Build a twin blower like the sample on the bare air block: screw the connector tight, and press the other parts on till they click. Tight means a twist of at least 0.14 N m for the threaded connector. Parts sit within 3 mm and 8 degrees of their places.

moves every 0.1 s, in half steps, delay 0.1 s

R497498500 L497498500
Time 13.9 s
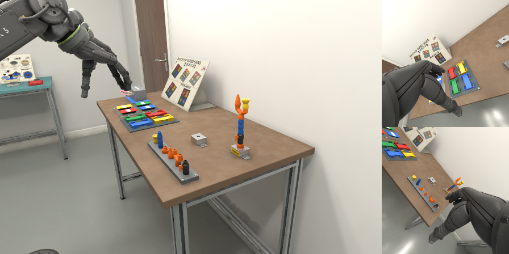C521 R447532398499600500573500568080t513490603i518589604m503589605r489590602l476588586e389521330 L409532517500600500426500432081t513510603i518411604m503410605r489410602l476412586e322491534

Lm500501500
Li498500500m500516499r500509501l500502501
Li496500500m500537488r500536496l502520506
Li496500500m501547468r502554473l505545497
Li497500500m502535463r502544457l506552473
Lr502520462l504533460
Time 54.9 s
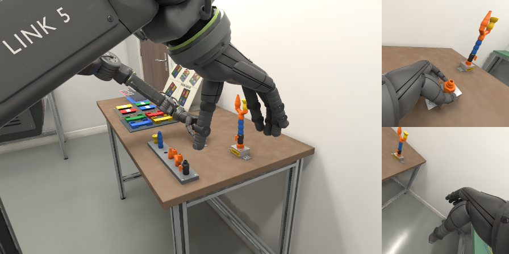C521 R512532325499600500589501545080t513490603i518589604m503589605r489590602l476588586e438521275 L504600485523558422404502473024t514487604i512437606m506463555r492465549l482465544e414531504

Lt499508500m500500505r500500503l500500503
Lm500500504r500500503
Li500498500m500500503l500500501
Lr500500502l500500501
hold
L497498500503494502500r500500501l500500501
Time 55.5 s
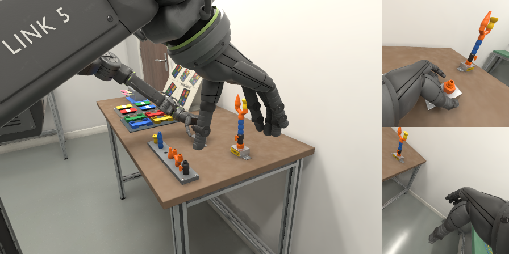C521 R512532325499600500589501545080t513490603i518589604m503589605r489590602l476588586e438521275 L504600485523558422404502473041t513497604i512424606m506463562r492465554l482466548e414530504

L496498499510484507500r500501501
L495496497519478508500r500501501l501501501
L495494497526476511500m500500501l501501501
L496492495532478513500
L496492495537482517500
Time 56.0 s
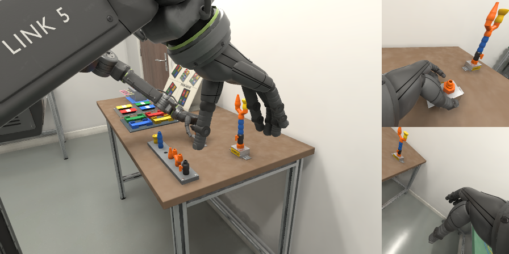C521 R512532325499600500589501545080t513490603i518589604m503589605r489590602l476588586e438521275 L504600485529568432408500461041t513497604i512424606m506463562r492466555l482467550e410527507

L497492493540486519500
L497494493542490520500
L499494492542490523500
L500494493544490524500e549442469
L500494493546490525500e551456467
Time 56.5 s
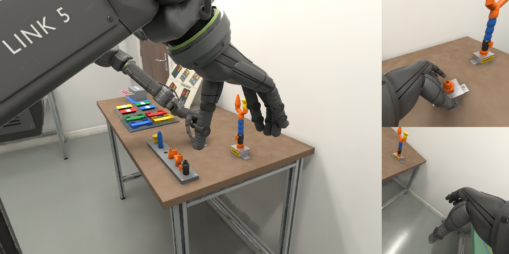C521 R512532325499600500589501545080t513490603i518589604m503589605r489590602l476588586e438521275 L504599485522590462413500451041t513497604i512424606m506463563r492466555l482467550e416515505

L499494494546492525500e546468464
L497496493543494526500e542484466
L499496492540498524500e539492466
L500496493534500522500e530500472
L500496493527500517500
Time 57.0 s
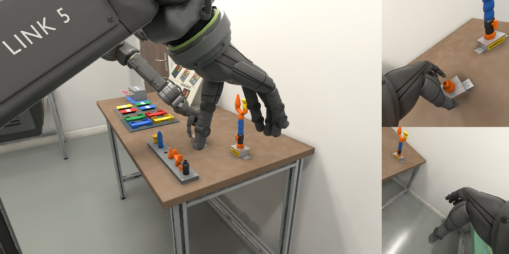C521 R512532325499600500589501545080t513490603i518589604m503589605r489590602l476588586e438521275 L503599484507599490415501448041t513497604i512424606m506463563r492466555l482467550e423511500

L498498496518500513500
hold
hold
hold
L496498499e497510505
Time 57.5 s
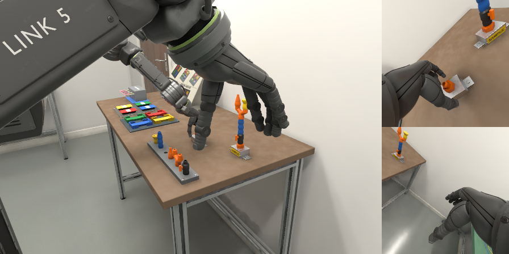C521 R512532325499600500589501545080t513490603i518589604m503589605r489590602l476588586e438521275 L503598484500600500415500448041t513497604i512424606m506463563r492466555l482467550e426510497

L492498497e493512510
L485500494e486514512
L481502492e486512512
L478502489e486514512
L479502488e486518512
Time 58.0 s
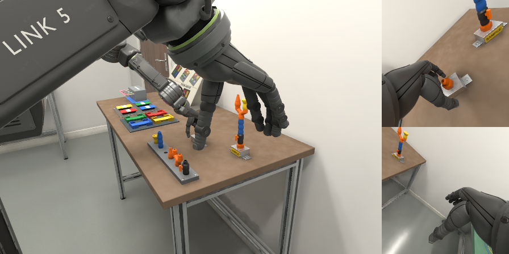C521 R512532325499600500589501545080t513490603i518589604m503589605r489590602l476588586e438522275 L501598483500600500415500448041t513497604i512424606m506463563r492466555l482467550e424512499

L477502488e486518512
L480502486e489516509
L487500481
L493500475i501506500
L494500471i502509501
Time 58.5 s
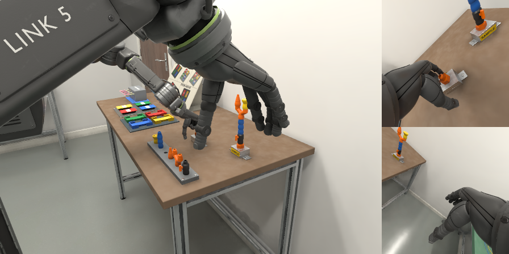C521 R513532325499600500589501545080t513490603i518589604m503589605r489590602l476588586e438521275 L498599480500600500415500447045t513497604i511417604m506463563r492466555l482467550e422515501

L490500473i502512501
L483498483i501514501
L477498494i500514501
L474500509i499511501
L474500519i498505501
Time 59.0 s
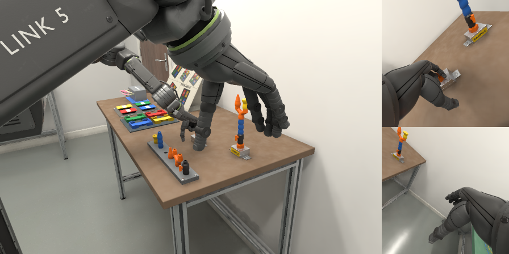C521 R512532325499600500589501545080t513490603i518589604m503589605r489590602l476588586e438521275 L496599476500600500415500448038t513497604i514429605m506463563r492466555l482467550e422516500

L480500525i498500500
L486500529i498497500
L495500528i499494500
L503500527i498491500
L512500518i499489500e505496496
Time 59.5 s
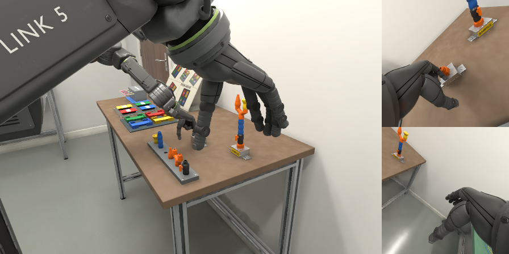C521 R512532325499600500589500545080t513490603i518589604m503589605r489590602l476588586e438521275 L493599480500600500415500448035t513497604i513434606m506463563r492466555l482467550e418516504

L519500508i499488499e511496491
L523500495i500487499e518500486
L524500483i501487498e524502480
L523498472i502489499
L516498464i504496500
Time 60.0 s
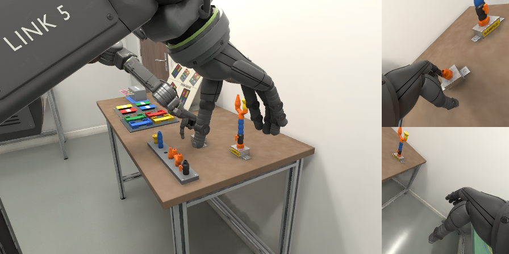C521 R512532326499600500589501545080t513490603i518589604m503589605r489590602l476588586e438521275 L496599482500600500415499447043t513497604i509418604m506463563r492466555l482467550e420516502

L503496465501502498500i504502501
L494498471i504506501
L484498484i502508501
L478500496i500509501
L475500507i500507501
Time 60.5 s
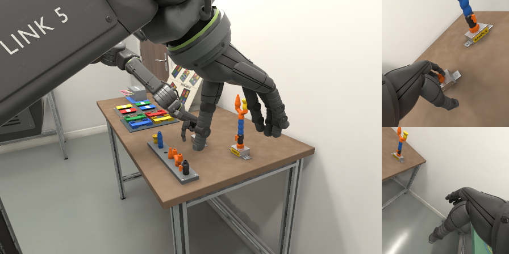C521 R512532325499600500589501545080t513490603i518589604m503589605r489590602l476588586e438521275 L497599476500600500415500448043t513497604i515419604m506463563r492466555l482467550e423516500

L476500517i499508501
L477500525i498507501
L480500535i495507501
L489502539
L500502534i494497500
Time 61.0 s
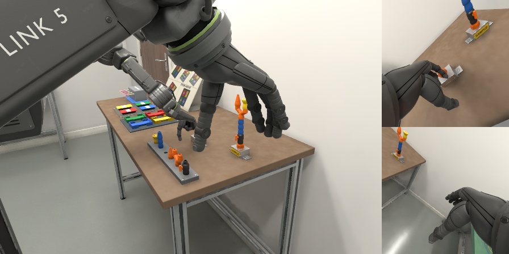C521 R512532324499600500589500545080t513490603i518589604m503589605r489590602l476588586e438521275 L493599478500600500414500449036t513497604i517433606m506463563r492466555l482467550e419516503

L512502521i496493499
L520502507i496491499e517494487
L525500493i497489499e523496482
L524498483i499488499
L523498472i499488499
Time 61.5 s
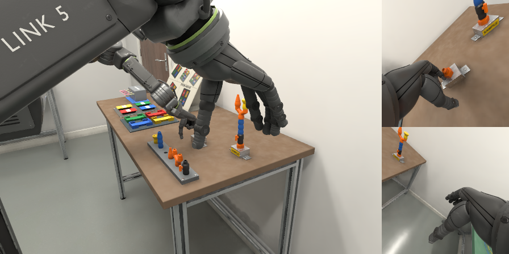C521 R512532325499600500589501545080t513490603i518589604m503589605r489590602l476588586e438521275 L495599483500600501415500447038t513497604i510430606m506463563r492466555l482467550e419515503

L520498462i501493499
L507496463
L495496469i503506501
L483498483i503509502
L477498494i502511502
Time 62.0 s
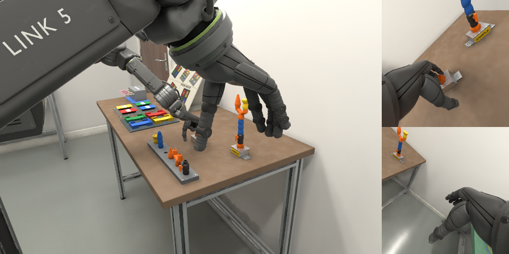C521 R513532324499600500589501545080t513490603i518589604m503589605r489590602l476588586e438521275 L498599476500600500415500448045t513497604i512415603m506463563r492466555l482467550e423516500

L474500506i501511502
L474500516i499512502
L478500516i499511501
Li496510501
hold
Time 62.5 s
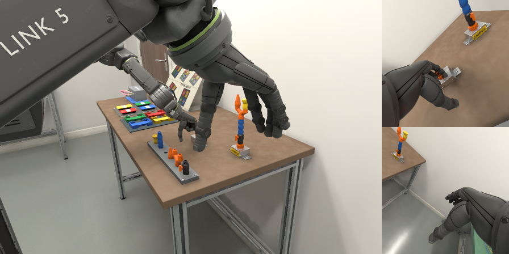C521 R512532324499600500589501545080t513490603i518589604m503589605r489590602l476588586e438521275 L494599476500600500414500449038t513497604i517429606m506463563r492466555l482467550e420516502

Li497499500
Li496497499
Li496495499
Li497493499
L498500503i498491499
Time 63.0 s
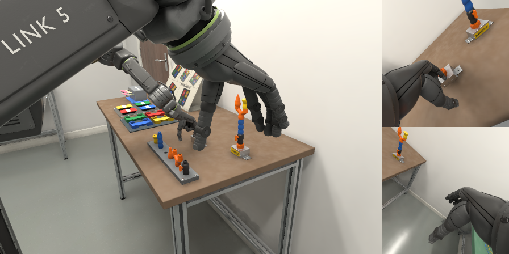C521 R512532325499600500589501545080t513490603i518589604m503589605r489590602l476588586e438521275 L493599477500600500415500448036t513497604i512433606m506463563r492466555l482467550e420516502

Li499490499
Li499489499
Li499488499
Li499487498
Li499486498
Li500485498
Li500484498
Li500483498
Li500482497
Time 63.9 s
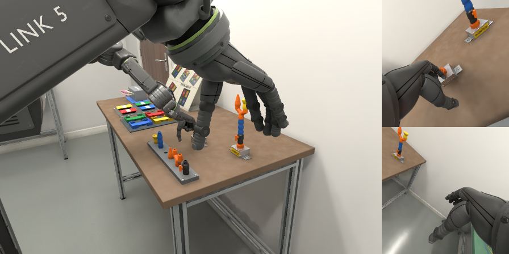C521 R512532325499600500589500545080t513490603i518589604m503589605r489590602l476588586e438521275 L493599477500600500415500448038t513497604i512430605m506463563r492466555l482467550e420516502

L501500508i500481497
L500500517i500480497
L499500526i500480496
L504500532i500479496
L511500530i499478495
L519500521i500477495e505494496
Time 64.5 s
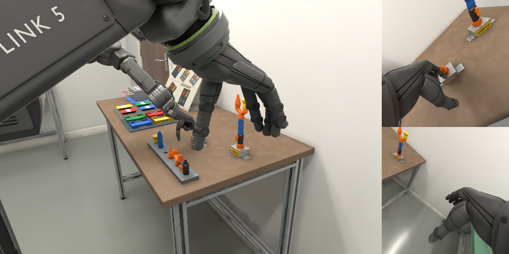C521 R512532325499600500589500545080t513490603i518589604m503589605r489590602l476588586e438521275 L492599480500600500415500448038t513497604i513429606m506463563r492466555l482467550e418516504

L525500506e517494487
L524498490i502497499
L518496481i501513503
L510496475i500516504
L506498475i500513503
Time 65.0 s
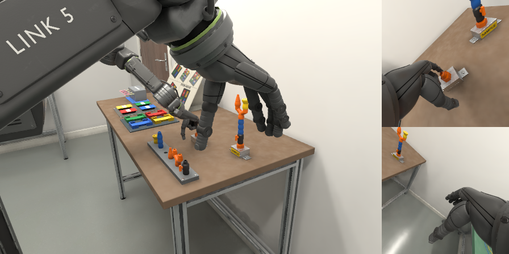C521 R513532325499600500589501545080t513490603i518589604m503589605r489590602l476588586e438521275 L497600481500600500415500448047t513497604i513411603m506463563r492466555l482467550e421515502

L500500473i501512502
L490500476i501514502
L482500484i501514502
L474498496i500514501
L471500509i499511501
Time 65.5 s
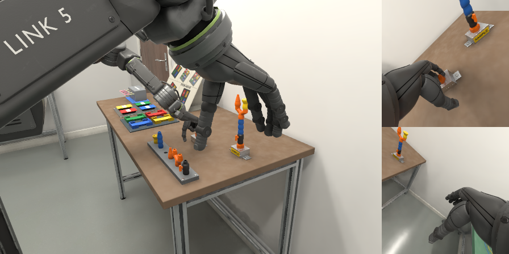C521 R513532325499600500589501545080t513490603i518589604m503589605r489590602l476588586e438521275 L498599476500600500415500448042t513497604i514421605m506463563r492466555l482467550e423516500

L473500520
L480500528i498501500
L488500531i498498500
L497500528i498495500
L501500526i499492500
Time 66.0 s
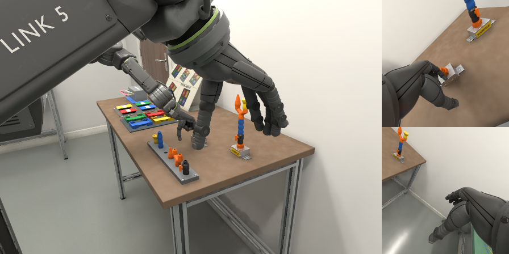C521 R512532325499600500589501545080t513490603i518589604m503589605r489590602l476588586e438521275 L493599479500600500415500448035t513497604i513435606m506463563r492466555l482467550e419516503

L500500527i500490499e494494505
L503500530i500489499e499490502
L519498521i500490499e510496493
L535498510i501498500e523504482
L548498495e533506472
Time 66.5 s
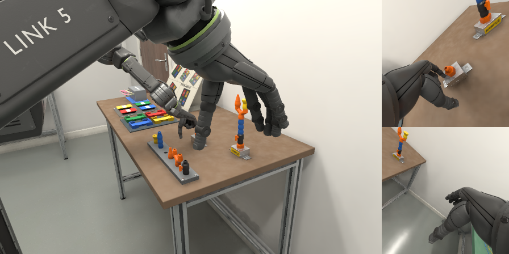C521 R513532325499600500589501545080t513490603i518589604m503589605r489590602l476588586e438521275 L494600485500600500415500448041t513497604i512423605m506463563r492466555l482467550e418515504

L548498488
L536498491i500501500
L520498497
L506498502
hold
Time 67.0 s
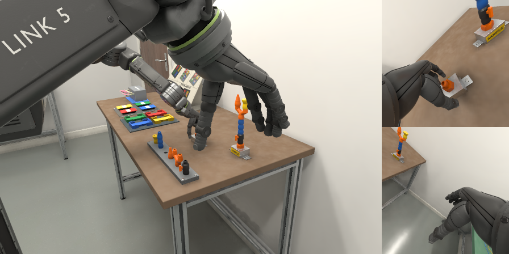C521 R513532325499600500589501545080t513490603i518589604m503589605r489590602l476588586e438521275 L503600484500600500415500448041t513497604i513424605m506463563r492466555l482467550e424516499

hold
hold
L497494500500470500500t500499500i500502500
L497490500500440500500t500494500i500507500
L497490500500420500500t500490500i500506500e539512459
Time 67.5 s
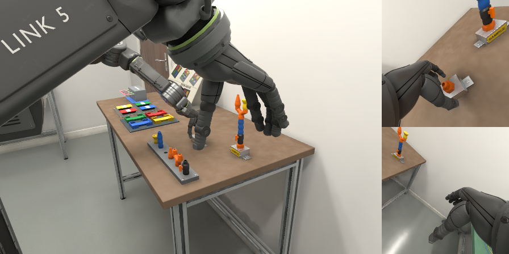C521 R512532325499600500589501545080t513490603i518589604m503589605r489590602l476588586e438521275 L503599484500600500417500444040t513497604i513424605m506463563r492466555l482467550e424516498

L498494499500414500500i500506500e542516451
L498498499500412500500t500497500i500505500
L498498499500410500500t500498500e551510433
L496500499502410501500t500498500i500504500m500500499e552506424
L496498499503414500500t499500500i500501500m499500500e549502422
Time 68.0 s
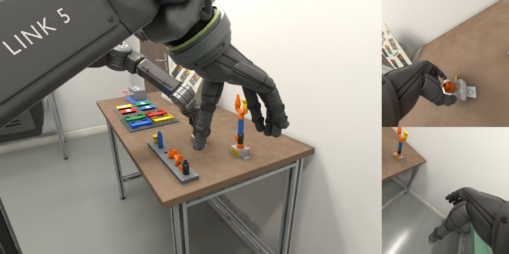C521 R512532325499600500589501545080t513490603i518589604m503589605r489590602l476588586e438521275 L504598484500600499472499404027t513488604i513434605m506463563r492466555l482467550e435519486

L497502498503440500500t500497500i500504500
L498506499t500499500i500499500
L497506500500490500500i500499500
hold
hold
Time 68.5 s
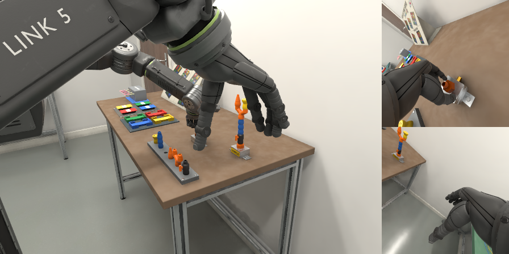C521 R512532325499600500589501545080t513490603i518589604m503589605r489590602l476588586e438521275 L504599484500600500504500400024t513486604i513435605m505463563r492466555l482467550e439521479

hold
hold
Lt500495500i500505500
hold
hold
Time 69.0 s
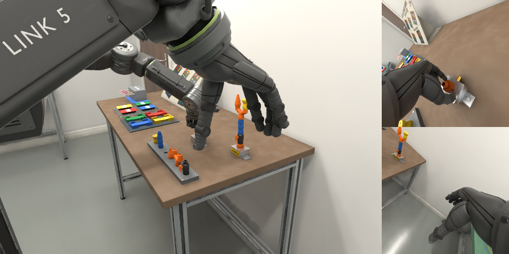C521 R512532325499600500589501545080t513490603i518589604m503589605r489590602l476588586e438521275 L504600484500600500505500400021t513484605i513437605m505463563r492466555l482467550e439521479

Lt500496500i500505500
Lt500496500
Lt500496500i500505500
Lt500496500i499500500
Lt500494498i500507498
Lt502478492i503523492m501500498r500500498l500500498
Lt504465483i506536482m501500497
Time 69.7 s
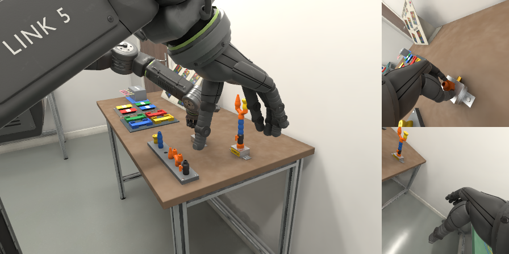C521 R512532325499600500589501545080t513490603i518589604m503589605r489590602l476588586e438521275 L504599484500600500504500400013t513478605i513441605m505463562r492466555l482467550e439521479

Lt505461479i508539478r500500497
Lt505464482i507536481m500500497l501500498
Lt506461479i508538478r500500498
Lm500500497r500500498l501500498
L499498502500516500500r500500498l500500498
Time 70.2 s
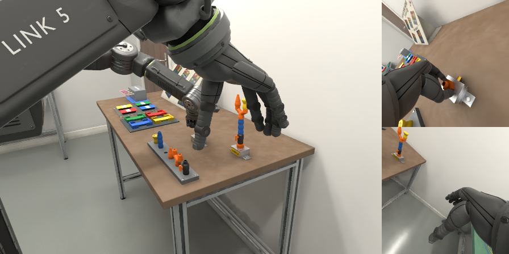C521 R512532325499600500589501545080t513490603i518589604m503589605r489590602l476588586e438521275 L503600484500600500505500400010t512476604i512443605m506463558r492466552l483467547e439521479

L499498502500544500500m500500497r500500498
L499498502500572500500
L499498502500586500500m500500498r500500498l500499498e469464554
L499498502498590499500e458472561
L499498502498592499500m500499498r499499498
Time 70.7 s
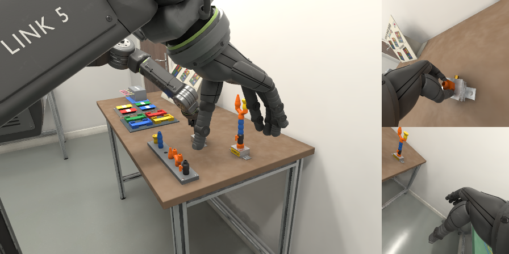C521 R512532325499600500589500545080t513490603i518589604m503589605r489590602l476588586e438521275 L503600484500600501465501406010t512476604i512443605m506463554r492466549l482467544e435517485

L500500500498592499500e447500563
L500498500500592500500e445506559
L500498500500592500500
L498498499498592499500
L498498499498586499500e464502533
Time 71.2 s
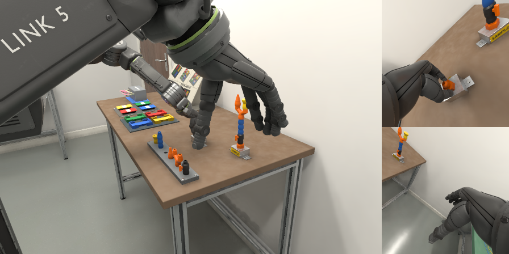C521 R512532325499600500589501545080t513490603i518589604m503589605r489590602l476588586e438521275 L503600484499600501414500449010t512476604i512444605m506462553r491465548l482466543e425516498

L498498499498572499500
L498498499498560499500e485504514
L500498497498552499500e489506509
L500498497498550499500e490510507
L500498497498550499500
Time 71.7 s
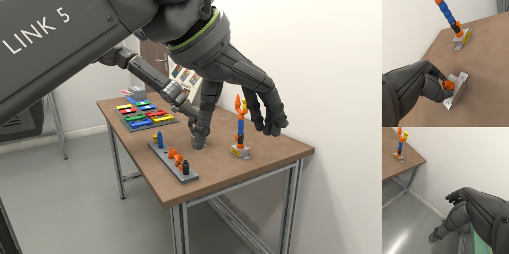C521 R512532325499600500589501545080t513490603i518589604m503589605r489590602l476588586e438521275 L503600484499600500400499501010t512476604i512444605m506462553r491465548l482466543e419516503

L500498497498550499500
L500498497498550499500
L498498496498540499500
L498498496498526499500
hold
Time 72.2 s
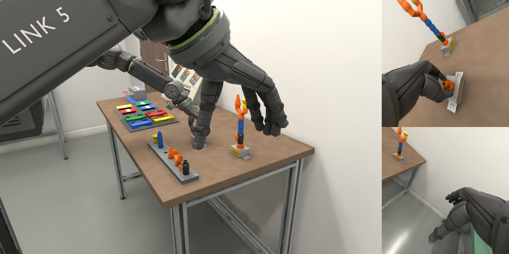C521 R512532325499600500589501545080t513490603i518589604m503589605r489590602l476588586e438521275 L503600484500600500405500531010t512476604i512444605m506462553r491465548l482466543e417520504

hold
hold
hold
L498498496500522500500
L498498496500548500500
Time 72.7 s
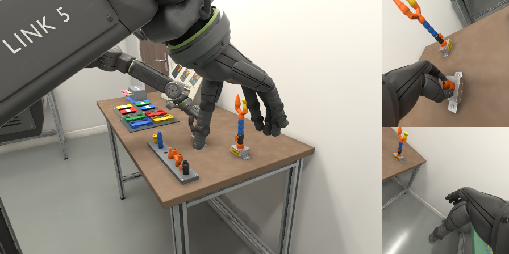C521 R512532325499600500589501545080t513490603i518589604m503589605r489590602l476588586e438521275 L503600484500600500406500535010t512476604i512444605m506462553r491465548l482466543e417522504

L498498496500566500500
L496498495497568500500
L496498495497554500500
L496498495497538500500
L496498495500524500500
